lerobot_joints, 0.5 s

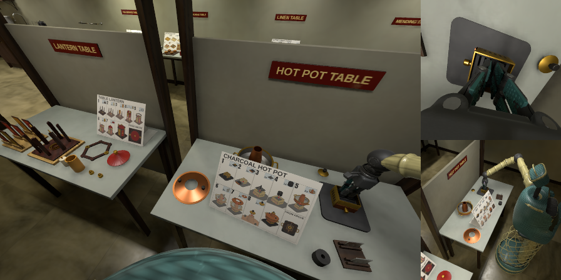R joints 114 58 35 96 -79 -55 -60, 720 -490 103, 1 1 -100, 100 -3 1, 11. Torso joints 757. Base. Camera 130 23 813, 71 22 -67, 29 -96 0
{"j1.pos": 114.3, "j2.pos": 58.1, "j3.pos": 35.4, "j4.pos": 96.2, "j5.pos": -78.8, "j6.pos": -55.2, "j7.pos": -59.6, "grip.pos": 10, "t1.pos": 757.5, "forward.pos": 0.0, "left.pos": 0.0, "turn_left.pos": 0.0}

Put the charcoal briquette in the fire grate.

{"j1.pos": 114.2, "j2.pos": 58.1, "j3.pos": 35.4, "j4.pos": 96.1, "j5.pos": -78.7, "j6.pos": -55.2, "j7.pos": -59.7, "grip.pos": 29, "t1.pos": 757.4, "forward.pos": 0.0, "left.pos": 0.0, "turn_left.pos": 0.0}
